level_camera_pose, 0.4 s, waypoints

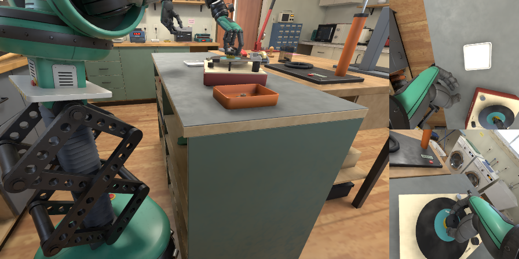R 161 90 892, 0 100 0, 70 0 -72, 32, tips 14 22 124, 25 67 125, 7 70 126, -10 43 56, -22 42 51. L -75 8 1098, 60 57 -56, 42 -82 -39, 14, tips 15 -32 125, 24 -61 125, 6 -61 125, -10 -40 66, -21 -39 60. Base. Camera 1057, 1 47 88, 100 -1 0
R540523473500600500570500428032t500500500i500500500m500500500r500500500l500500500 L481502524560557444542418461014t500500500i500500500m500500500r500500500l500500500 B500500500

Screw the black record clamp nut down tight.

R540522473500600500538500408017t512530491i496488497m498482494l501500500 Lt499501500r500500499
